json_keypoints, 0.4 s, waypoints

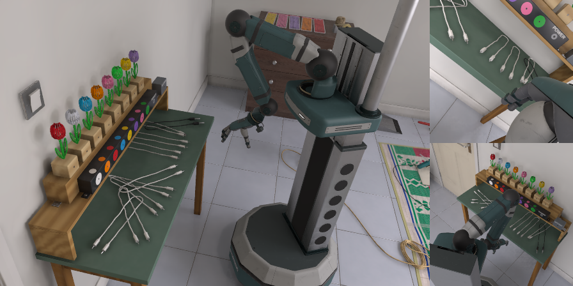R 297 -140 77, 0 0 -100, 83 -56 0, 96, tips 15 -12 123, 21 106 124, 4 106 125. Base. Camera 802 1099 1040, -25 -77 -59, -96 26 7
{"arm": {"points": [296.6, -140.8, 196.7, 248.9, -107.7, 76.8, 344.9, -172.9, 76.7], "thumb": [15.0, -12.0, 123.1], "index": [21.2, 105.6, 124.3], "middle": [4.0, 106.3, 125.3]}, "base": [0.0, 0.0, 0.000]}

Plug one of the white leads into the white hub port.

{"arm": {"points": [296.7, -140.5, 196.6, 249.1, -107.5, 76.6, 344.9, -172.8, 76.6]}, "base": [0.0, 0.0, 0.194]}
